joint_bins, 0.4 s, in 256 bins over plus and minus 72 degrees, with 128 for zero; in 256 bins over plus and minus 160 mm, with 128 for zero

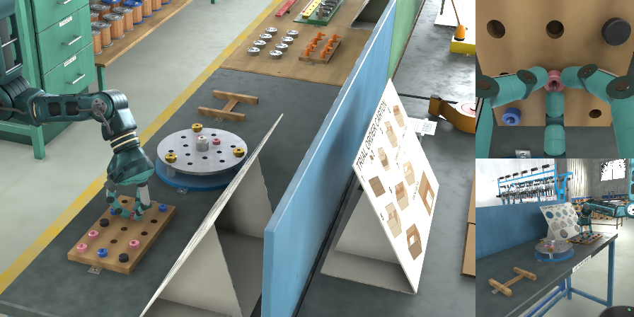R joints 48 -8 111 -19 -68 -151, 266 -257 31, 0 0 -100, -25 97 0, 15, tips 0 -16 152, 13 8 152, -13 8 152. Torso joints 794. Base. Camera -131 -1537 940, 39 77 -50, 89 -45 1

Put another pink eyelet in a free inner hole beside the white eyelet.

126 130 137 128 117 126 0 128 128 127 128 128 128 128 128 128 128 128 128 128
